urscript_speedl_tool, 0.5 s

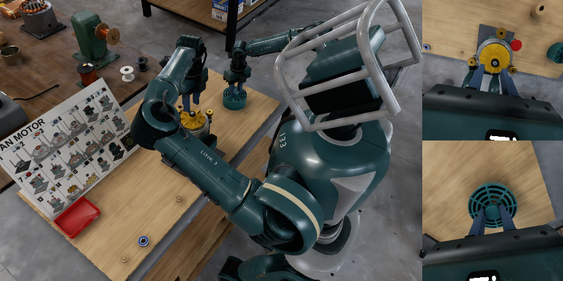R 130 901 1062, 0 100 0, 85 0 53, 31. L -45 678 732, -1 100 1, 60 0 80, 35. Base. Camera 979, 2 76 65, 100 -3 0

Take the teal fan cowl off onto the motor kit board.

speedl(in_tool([0.000, 0.000, -0.003, 0.01, 0.00, 0.00]), a=5) # right
rq_move(148) # right
speedl(in_tool([0.002, 0.004, 0.018, 0.00, 0.00, 0.00]), a=5) # left
rq_move(173) # left
set_base([0.000, 0.000, 0.000])
